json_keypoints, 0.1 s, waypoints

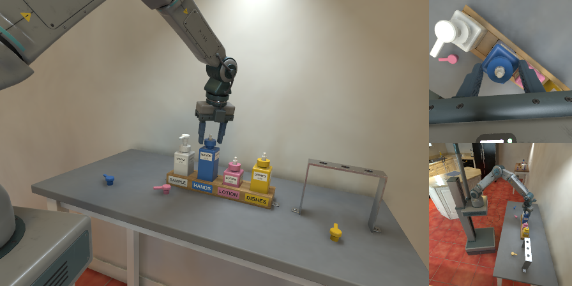R 604 -272 170, 17 9 -98, 46 -89 0, 54. Base. Camera -173 -338 367, 96 7 -26, 9 -99 8
{"arm": {"points": [584.3, -282.8, 287.8, 587.5, -239.5, 169.9, 621.2, -305.4, 169.9]}, "base": [0.0, 0.0, 0.000]}

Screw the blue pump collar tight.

{"arm": {"points": [600.1, -280.4, 289.5, 572.1, -252.9, 170.2, 635.8, -290.6, 169.6]}, "base": [0.0, 0.0, 0.001]}
